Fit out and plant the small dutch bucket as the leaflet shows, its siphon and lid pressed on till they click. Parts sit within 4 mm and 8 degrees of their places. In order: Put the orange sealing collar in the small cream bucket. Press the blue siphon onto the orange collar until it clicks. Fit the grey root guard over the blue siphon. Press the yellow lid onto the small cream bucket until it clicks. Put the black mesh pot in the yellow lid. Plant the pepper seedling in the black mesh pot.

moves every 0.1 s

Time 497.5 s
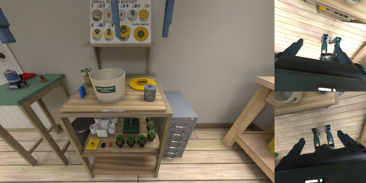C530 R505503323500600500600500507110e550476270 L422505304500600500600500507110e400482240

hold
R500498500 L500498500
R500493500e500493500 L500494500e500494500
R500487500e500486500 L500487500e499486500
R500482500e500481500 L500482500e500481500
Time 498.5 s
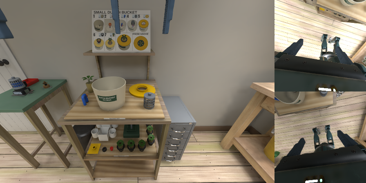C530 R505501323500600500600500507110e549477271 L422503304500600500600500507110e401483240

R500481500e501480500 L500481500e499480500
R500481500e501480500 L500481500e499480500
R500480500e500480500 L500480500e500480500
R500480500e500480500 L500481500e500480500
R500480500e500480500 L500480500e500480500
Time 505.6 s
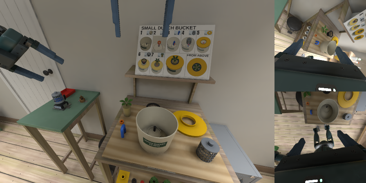C530 R505503323500600500600500507110e550476270 L425534339547576544585447501110e376546265

L541535517493509514500e519494531
Re501500500 L538533513493508514500e520493528
L534530510495508515500e520491525
L531527508496507515500e520490523
L527524506497506514500e519490520
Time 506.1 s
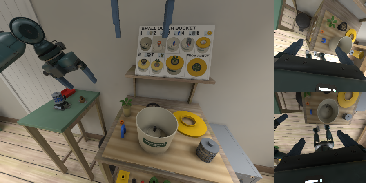C530 R505503323500600500600500507110e550476270 L444551346528591529596473492110e387542280

L523522504497506513500e517491516
L519519503498506512500e516492514
L515515503499505511500e515491512
L512512502499504509500e512492509
L509510501500503508500e511494508
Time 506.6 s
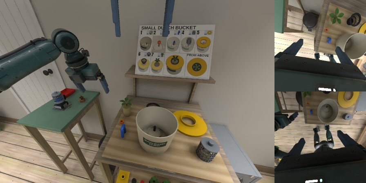C530 R505503323500600500600500507110e550476270 L453560348510596524598494483110e396537288

L507508500500502507500e507496505
L505506500500502505500
L503504501
L502502500
L500500500500500500500
hold
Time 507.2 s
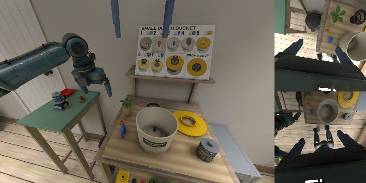C530 R505503323500600500600500507110e550476270 L455562348505597524598500481110e399536290

hold
R501501500500500500460 L501501500500500500460
R507508499500501500460 L503507502500500500460
R514517498500501500460e525499500 L507516504500500500460
R524527498500502500460e542503505 L512527508500500500460
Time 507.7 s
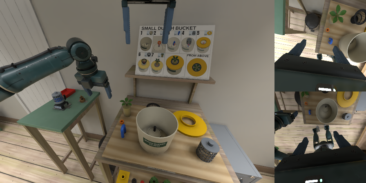C530 R510508323500600500600500505081e556475270 L457567349505597524598500481086e400537291

R532536498500503500460e553508508 L516537510499500500460
R535540497500503500465e556513510 L518542512500500500462
R536541496500503500500e555520512 L519543513
R536541495500503500500e553525512 L519544513
R536541496500503500500 L519544512
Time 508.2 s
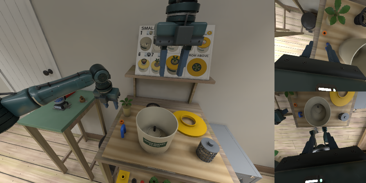C530 R529531321500600501600500499042e586484275 L467591356504597524598500481044e406547296

R535541497499504500500e540524501 L519543510
R536542496499504500500e540528501 L518543508
R537542496500503500500e537526497 L516543508
R536541496500503500500e535529495 L513542507
R535541496500503500500e534534496 L507535506
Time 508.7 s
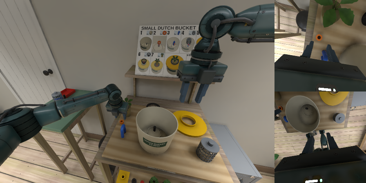C530 R549554319499600500600501493042e607498274 L475615360504597524598500481044e416558299

R536542497500504499500e532534493 L503525506
R536541496500504499500e530537491 L501515504
R535541496500503500500e529540489 L501508501
R536541497500503500500e527541486 L500503501
R536541497500503500500e523540483
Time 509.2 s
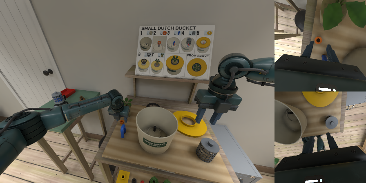C530 R569578317500600500599501486042e624520269 L476621362504597524598500481044e418562299

R535541496500504499500e520538480
R534539496500504499500
R528532497
R519525499500501500500
R510522500500501500500
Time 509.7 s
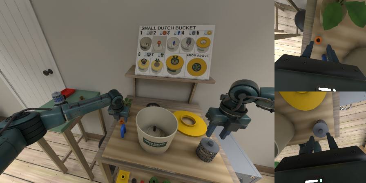C530 R583596315500600500598500481042e632536259 L476621362504597524598500481044e418562299

R503519500
R500510500
hold
hold
L497507503499501500493
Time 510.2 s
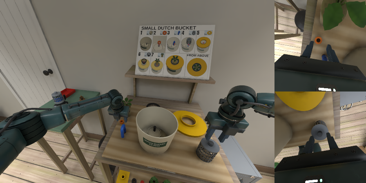C530 R584600315500600500598500481042e632537259 L476621362504597524598500481044e418562299

L494514507
L496517507
L499515504
L500508502
hold
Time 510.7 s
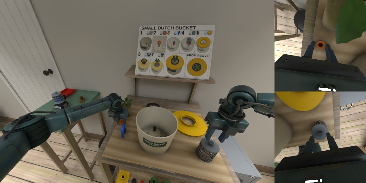C530 R584600315500600500598500481042e632537258 L474628365504597523598500480037e420565299

L500500500
L500500500500500499485
hold
L500500500500500500500
hold
hold
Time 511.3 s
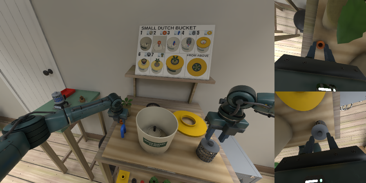C530 R584600315500600500598500481042e632537259 L474628365505597523598500480026e420565299

L500500500500500500495
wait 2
L500490500
L501479499e496486502
Re500505501 L504465498
R500501500 L508455497
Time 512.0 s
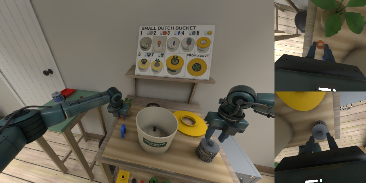C530 R584600315500600500598500481042e632538259 L475616364505597523598500480026e419560299

L515451494500501500500
L522451491500502500500
L528454488500502501500
L533460486500502501500
L538465484500503500500
